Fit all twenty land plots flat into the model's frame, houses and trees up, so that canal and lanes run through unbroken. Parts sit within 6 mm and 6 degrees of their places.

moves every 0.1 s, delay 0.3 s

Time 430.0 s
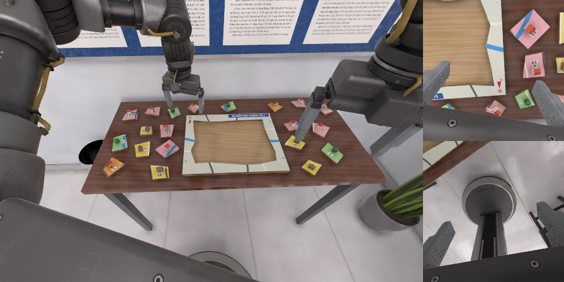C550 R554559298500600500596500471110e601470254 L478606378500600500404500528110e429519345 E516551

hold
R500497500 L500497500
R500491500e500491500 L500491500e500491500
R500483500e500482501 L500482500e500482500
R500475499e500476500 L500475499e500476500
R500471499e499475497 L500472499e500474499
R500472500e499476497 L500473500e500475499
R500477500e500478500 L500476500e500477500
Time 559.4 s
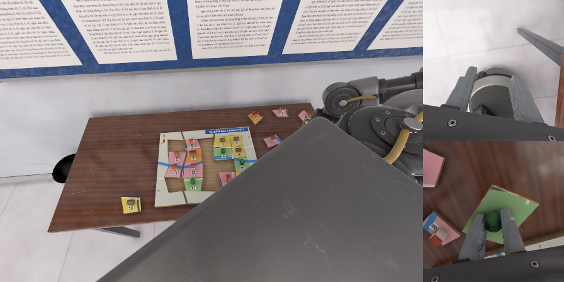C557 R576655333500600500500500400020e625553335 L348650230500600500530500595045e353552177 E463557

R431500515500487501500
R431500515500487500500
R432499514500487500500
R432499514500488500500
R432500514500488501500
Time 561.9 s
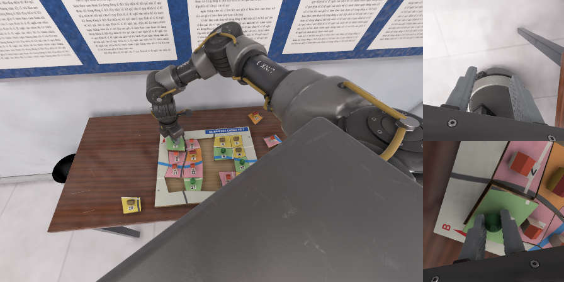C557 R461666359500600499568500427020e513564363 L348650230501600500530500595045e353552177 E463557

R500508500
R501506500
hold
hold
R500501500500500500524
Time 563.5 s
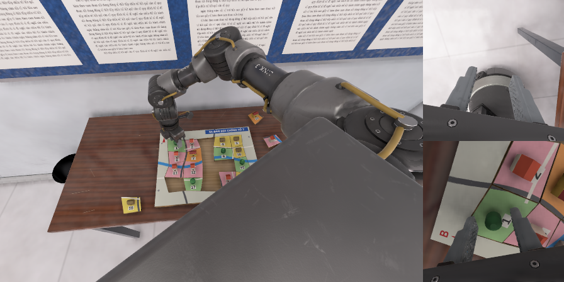C557 R462667359500600500568500426044e514563363 L348650230501600500530500595045e353552177 E463557

R560496523499509500500
R561500524500509499500
R560500524500508499500
R560500524500508500500
R561500525500509500500e557494499
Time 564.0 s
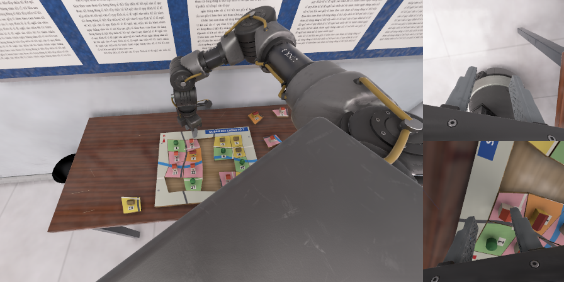C557 R489659370500600500556500417044e540558371 L348650230501600500530500595045e353552177 E463557

R562500524500509500500e555493496
R561500524500509500500e552495493
R561500523500509500500e549496491
R561499525500509500500
R560499524500509500500
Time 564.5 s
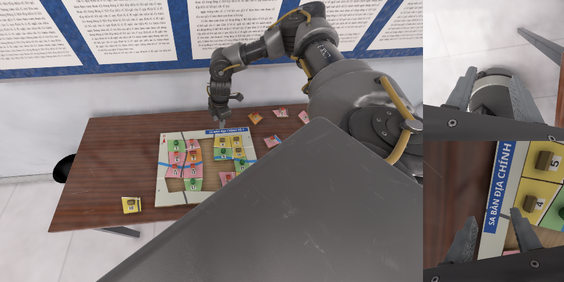C557 R516659380500600500544500410044e568555370 L348650230500600500530500595045e353552177 E463557

R561500524500509499500
R561500524500508499500
R561500524500508500500
R562499524500509500500
R561499524500509500500
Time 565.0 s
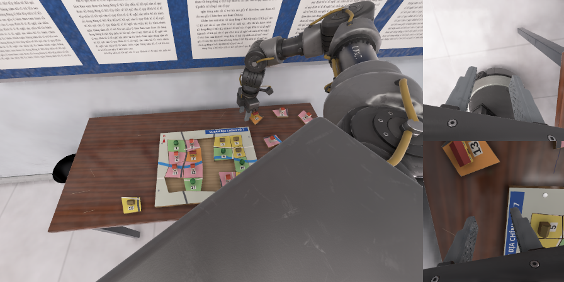C557 R546659392500600500530500405044e589554363 L348650230500600500530500595045e353552177 E463557

R560500524500509500500
R557500523501508499500
R549500520501507499500
R537499515501505500500
R524499510500504500500
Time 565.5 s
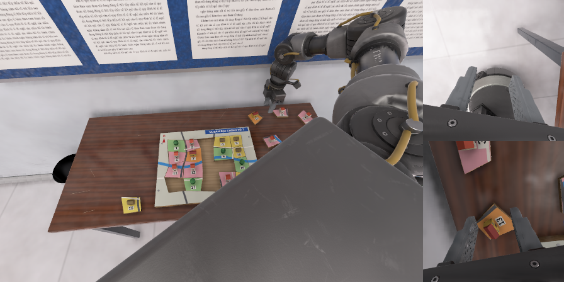C557 R579659405500600500514500401044e599555358 L348650230500600500530500595045e353552177 E463557

R513500505
hold
R501500500
hold
hold
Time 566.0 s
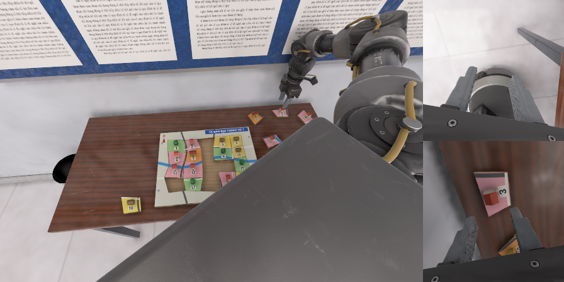C557 R591659409500600500509500400044e599556358 L348650230500600500530500595045e353552177 E463557

R504510500
R507520501
R508529501
R505530501
R503524500
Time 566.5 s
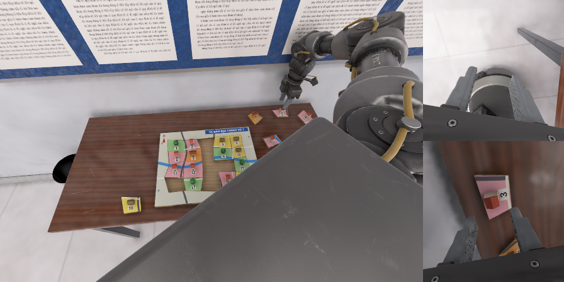C557 R593664410500600500508500400044e598558358 L348650230500600500530500595045e353552177 E463557

R501514500
R501506500
hold
hold
R499500500501500500470
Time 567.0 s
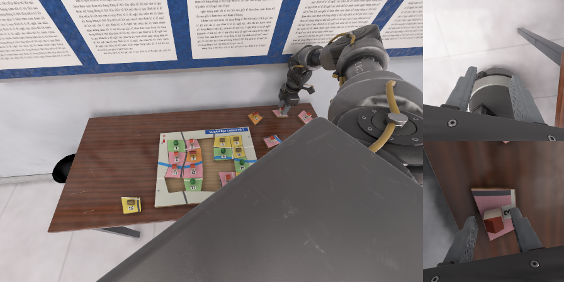C557 R594672409500600500509500400044e594564359 L348650230500600500530500595045e353552177 E463557

hold
R500500500500500500500
hold
hold
hold
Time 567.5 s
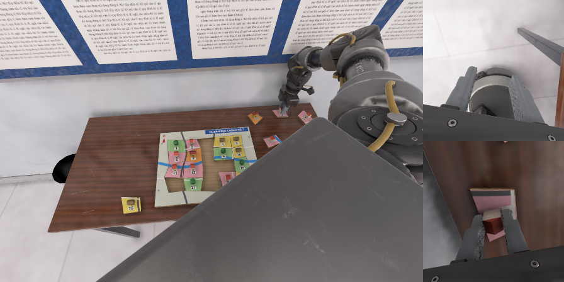C557 R594672409500600500508500400022e594564359 L348650230500600500530500595045e353552177 E463557

R500500500500500500492
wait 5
R500489500
R498476499
R491461495e518472493
R479456489e519470492
R461466480e514477494
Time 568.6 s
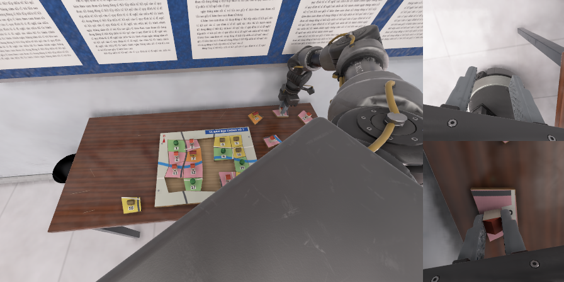C557 R594670409500600500509500400021e596561358 L348650230500600500530500595045e353552177 E463557

R447483474
R438494470
R436499470
R436500469
R437500469
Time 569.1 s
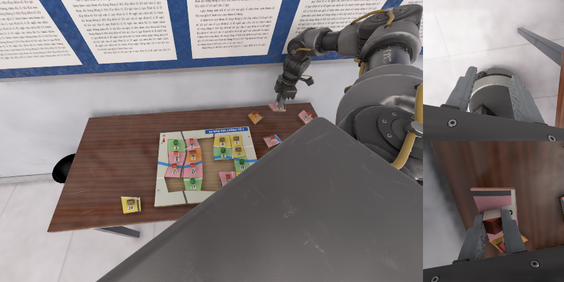C557 R574655400501600501508501400021e601552357 L348650230500600500530500595045e353552177 E463557

R437500469
R437500469e462501518
R437500469e459500517
R437500470e452502517
R437501469
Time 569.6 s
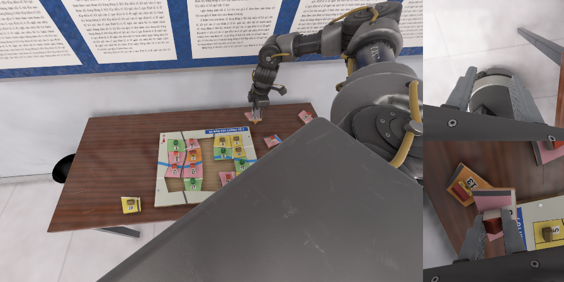C557 R542655385501600500508500400021e588553364 L348650230500600500530500595045e353552177 E463557

R437501469
R437501469
R440504471
R451515476
R466525483
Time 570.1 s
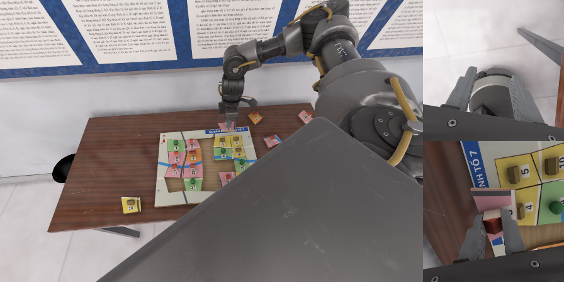C557 R514655372501600500508500400021e563555371 L348650230500600500530500595045e353552177 E463557

R483524492
R494517498e489510498
R500509500e496504499
R501504500
hold
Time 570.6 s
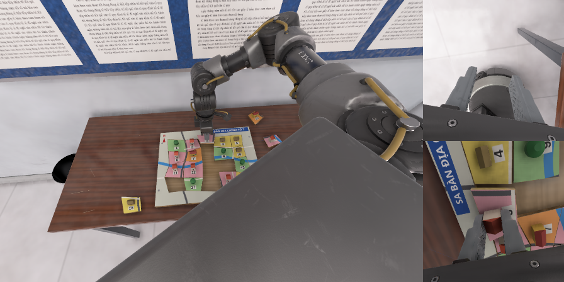C557 R496664363501600500508500400021e546563371 L348650230501600500530500595045e353552177 E463557

hold
hold
R501504500
R501508499
R501511499
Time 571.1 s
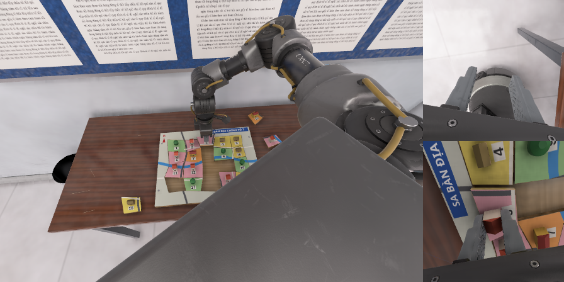C557 R496666363500600500508500400021e546563370 L348650230501600500530500595045e353552177 E463557

R500510500
R500507501
R500505500
hold
hold
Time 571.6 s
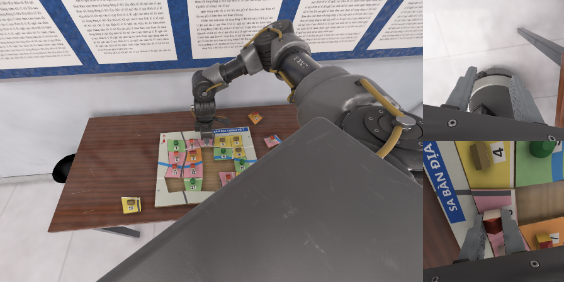C557 R496670363500600500508500400021e545566370 L348650230500600500530500595045e353552177 E463557

R501501500
hold
hold
R501501500500500500523
hold
hold
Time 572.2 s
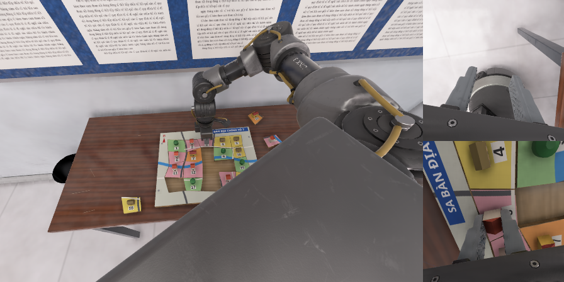C557 R496670363500600500509500400021e545566370 L348650230500600500530500595045e353552177 E463557

hold
hold
hold
R501494500
R502484500
R512475500500498500500
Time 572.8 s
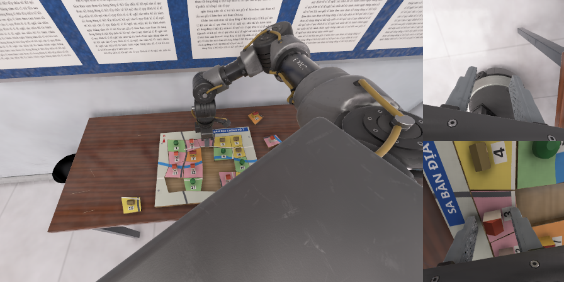C557 R496671363500600500509500400044e546567370 L348650230500600500530500595045e353552177 E463557

R528471500500496500500
R545476501499494500500
R557486501499493500500
R565496501499493500500
R566500501500493500500e563492487
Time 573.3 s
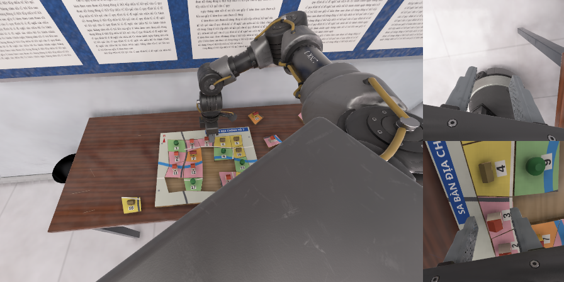C557 R506660363500600501513501401044e557559371 L348650230501600500530500595045e353552177 E463557

R565500501500493500500
R565500501500493500500
R565500501500493500500
R566500501500493499500
R562500501500493499500
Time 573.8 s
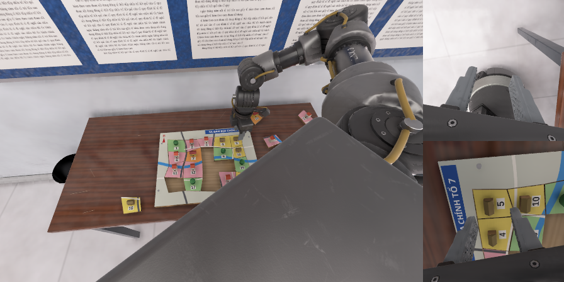C557 R541659363499600500527500404044e589555363 L348650230501600500530500595045e353552177 E463557

R554500501500494500500
R540500500500496500500
R526500500500497500500
R514500500
hold
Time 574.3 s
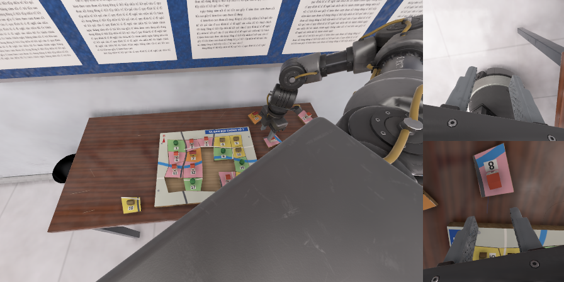C557 R567659363500600500536500407044e613554348 L348650230500600500530500595045e353552177 E463557

hold
hold
R504510502
R507520503
R508528503500501499500
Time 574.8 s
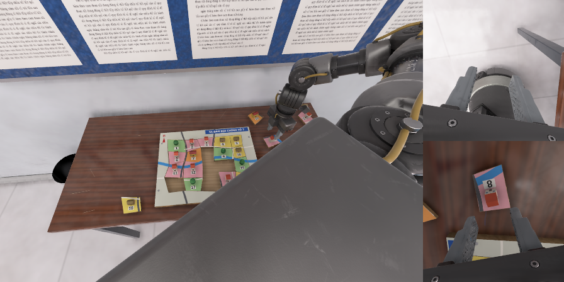C557 R569659363500600500537500407044e616554345 L348650230500600500530500595045e353552177 E463557

R505529502
R503524501
R501515500
R500506500
hold
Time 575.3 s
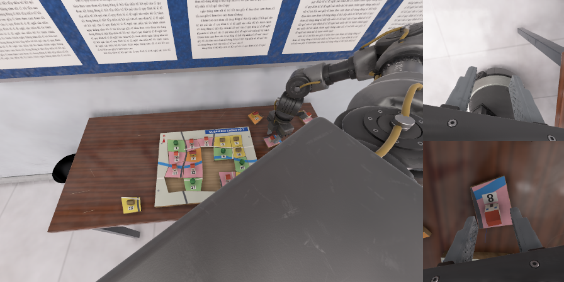C557 R572671364501600500536499407044e612557348 L348650230500600500530500595045e353552177 E463557

R500500500
R500500500500500500468
hold
hold
hold
hold
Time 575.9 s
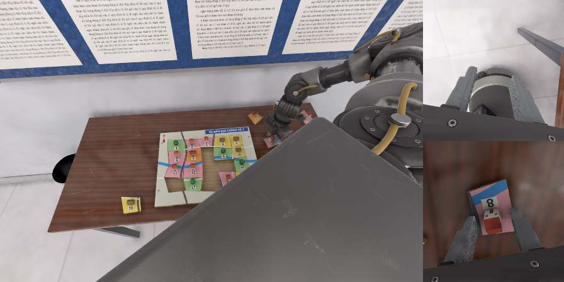C557 R572672364501600500536500407033e611558349 L348650230500600500530500595045e353552177 E463557

R500501500
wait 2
R500489500
R498477499500501500500
R491462498500508500500
R480457495500518500500
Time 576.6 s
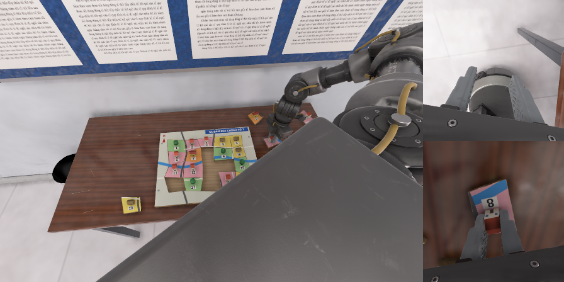C557 R572671364501600500536500407018e612557348 L348650230500600500530500595045e353552177 E463557

R461467491500530500500
R445482488500539500500
R435494486499545500500
R434499486499546500500e441506537
R434501484500546500500
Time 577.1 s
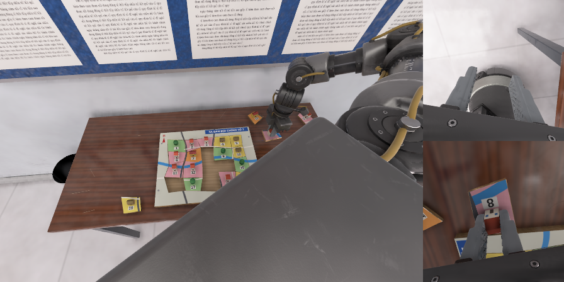C557 R561656362500600501507501400018e608554352 L348650230500600500530500595045e352552177 E463557

R434500484500546500500
R435499484500546500500
R434500484500546500500
R435502485500545500500e428507513
R437505485500544500500
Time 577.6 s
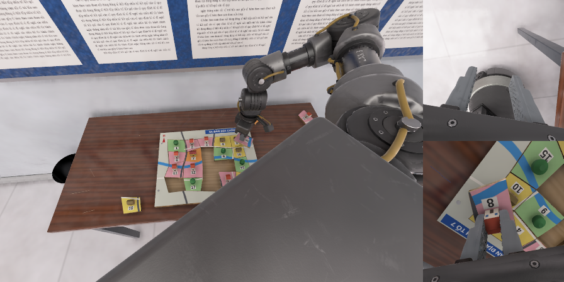C557 R525655354500600500429500430018e577558367 L348650230500600500530500595045e353552177 E463557

R449514488500536500500
R466524491500525500500
R483525496501513501500
R495518499501505501500
R500509500
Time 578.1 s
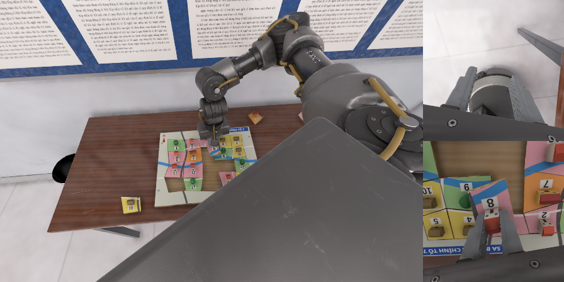C557 R499660348501600499401501487018e548565370 L348650230501600500530500595045e353552177 E463557

hold
hold
hold
R501503500
R502507499
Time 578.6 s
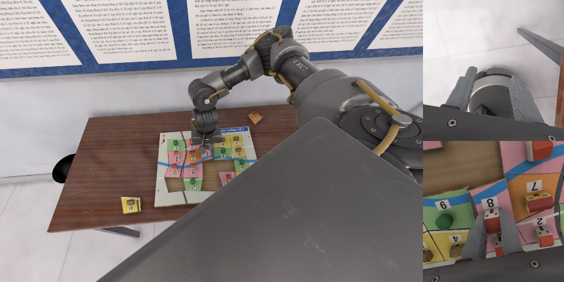C557 R497665348500600500400500491018e546569370 L348650230500600500530500595045e353552177 E463557

R502511499500501500500
R501510500
R500508500
R500505500
hold
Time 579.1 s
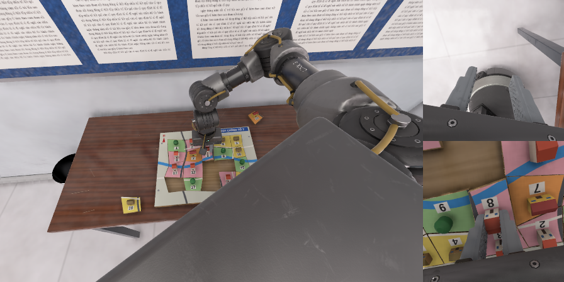C557 R497668347500600500400500492018e546571369 L348650230500600500530500595045e353552177 E463557

R500501501
hold
hold
R500500500500500500500
R500500500500500500526
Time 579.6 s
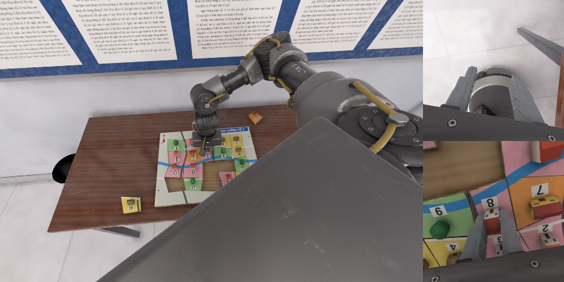C557 R497670348500600500400500492018e546572369 L348650230500600500530500595045e353552177 E463557

hold
hold
hold
hold
hold
R501494501500498500500
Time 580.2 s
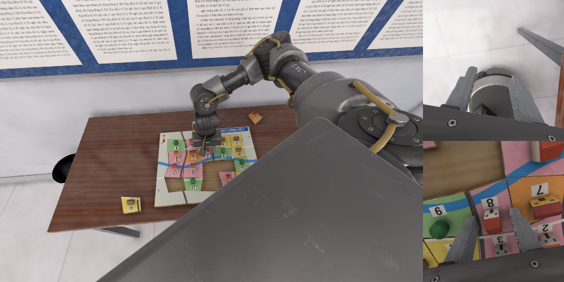C557 R497670347500600500400500492044e546572369 L348650230500600500530500595045e353552177 E463557

R503483502500495500500
R510474510500485500500
R523471522500472500500
R536477534500460500500e543470504
R546488542499455500500
R550497547499453500500
R552500548500452500500
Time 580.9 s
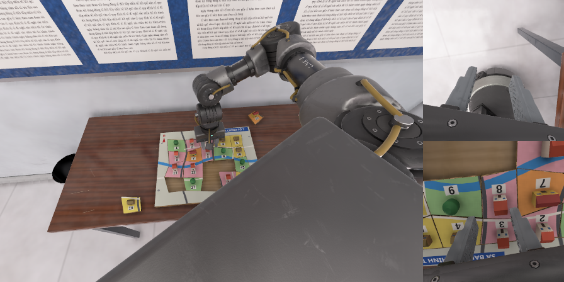C557 R505659355500600500409500458044e557562371 L348650230501600500530500595045e353552177 E463557

R550500548500451500500
R551499547500451500500
R550499547500452500500
R551500548501451501500e525490492
R548500545501454500500e516492495
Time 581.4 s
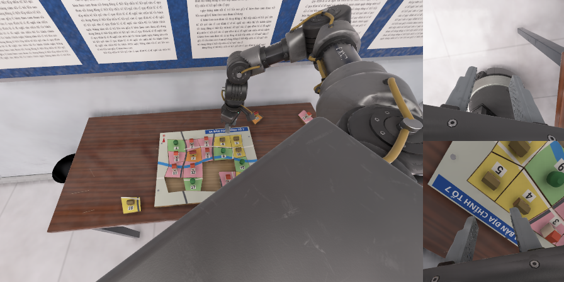C557 R528659376500600499461499408044e579555367 L348650230500600500530500595045e353552177 E463557

R541500539501461500500e508493498
R531499530500470500500e504496498
R520499520500479500500
R511500511500488500500
hold
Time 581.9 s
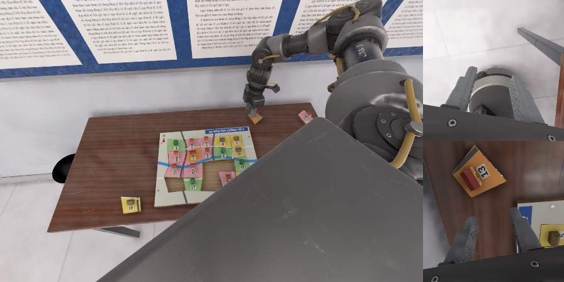C557 R551659397500600500534500406044e587552364 L348650230500600500530500595045e353552177 E463557

hold
hold
hold
hold
hold
hold
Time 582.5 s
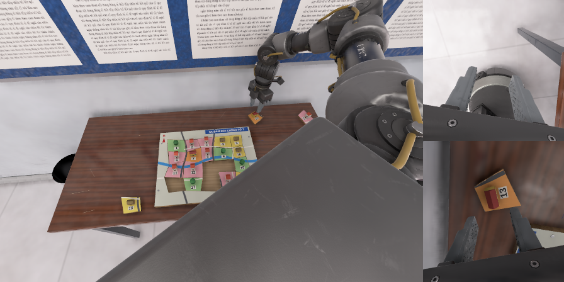C557 R555659401500600499547500412044e587552364 L348650230500600500530500595045e353552177 E463557

hold
R503510501
R506520503501500500500
R507529503
R505530503
R502525501
R500515500
R500506500
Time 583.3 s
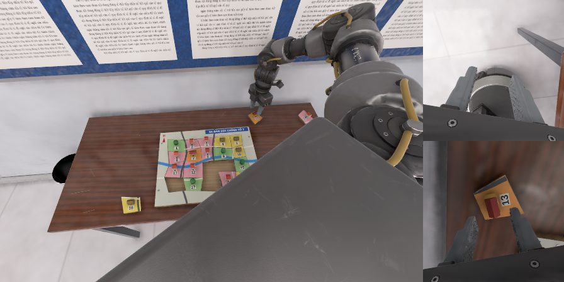C557 R557667402500600500547500412044e584558365 L348650230500600500530500595045e353552177 E463557

hold
R500500500
R500500500500500500469
R500501500
hold
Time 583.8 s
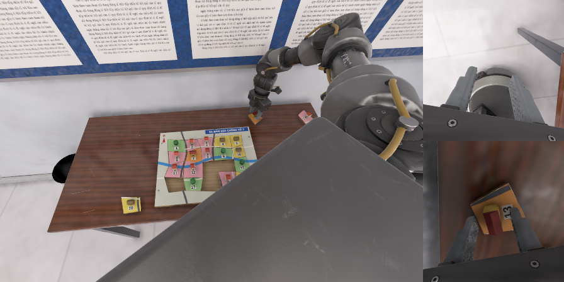C557 R557673403500600500547500412044e583560365 L348650230500600500530500595045e353552177 E463557

hold
hold
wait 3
R500488500
R499476499
R494462492500502500500
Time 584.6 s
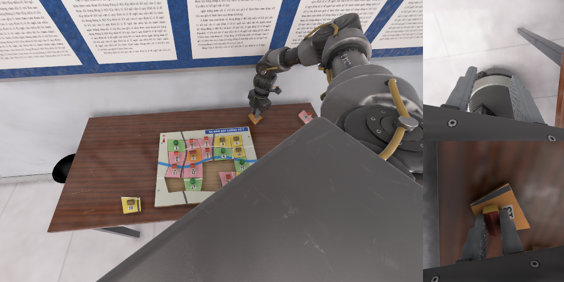C557 R557673403500600500547500412018e583560365 L348650230500600500530500595045e353552177 E463557

R486457482500503500500
R474466468500506500500
R464481455499507500500
R458494448499508500500e490496505
R457499446499509500500
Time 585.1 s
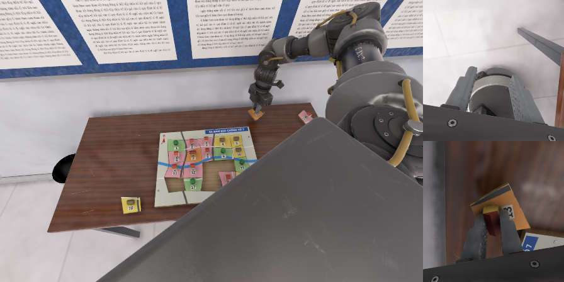C557 R554658398500600501545501411018e590552363 L348650230500600500530500595045e353552177 E463557

R456501446499509500500
R457501445499509500500
R457500446500508500500
R457500446500508500500e454507512
R456500446500508500500e446506512
